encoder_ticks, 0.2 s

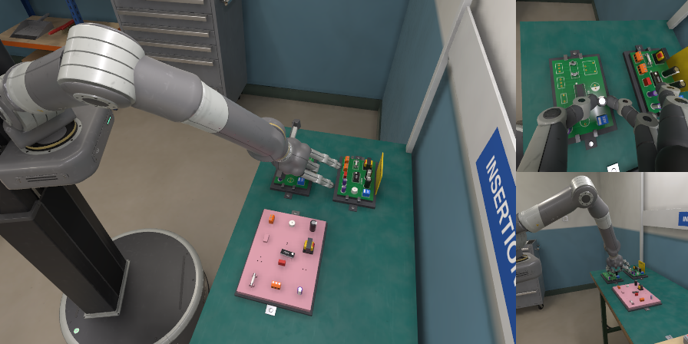R joints 42 60 42 104 -22 8 28, 704 34 65, 43 41 -80, 80 -58 14, 12, tips 0 -19 175, 30 99 175, 0 16 178, -30 95 176. Torso joints 814. Camera 539 -675 811, 2 69 -73, 100 -8 -4
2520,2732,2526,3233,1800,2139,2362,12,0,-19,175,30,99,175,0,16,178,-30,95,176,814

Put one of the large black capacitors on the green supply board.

2518,2732,2524,3230,1809,2149,2370,0,0,-10,172,30,99,175,0,2,173,-30,95,176,814
